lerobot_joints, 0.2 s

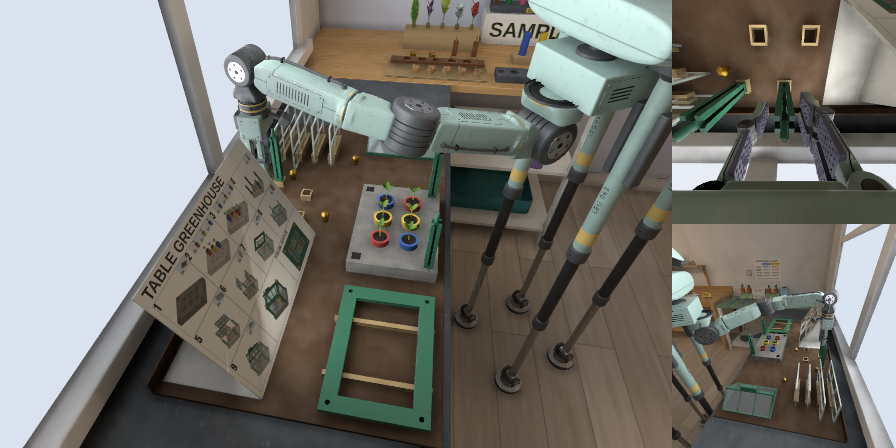R joints -7 106 88 52 -101 -101 -16, 844 -222 145, 0 0 -100, 50 86 0, 40. Torso joints 618. Base. Camera 939 649 750, -22 -69 -69, -94 33 -2
{"j1.pos": -7.0, "j2.pos": 105.7, "j3.pos": 88.2, "j4.pos": 51.6, "j5.pos": -101.3, "j6.pos": -101.0, "j7.pos": -15.8, "grip.pos": 33, "t1.pos": 618.0, "forward.pos": 0.0, "left.pos": 0.0, "turn_left.pos": 0.0}

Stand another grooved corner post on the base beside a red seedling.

{"j1.pos": -7.3, "j2.pos": 105.2, "j3.pos": 88.1, "j4.pos": 52.2, "j5.pos": -101.0, "j6.pos": -100.6, "j7.pos": -16.0, "grip.pos": 33, "t1.pos": 618.0, "forward.pos": 0.0, "left.pos": 0.0, "turn_left.pos": 0.0}
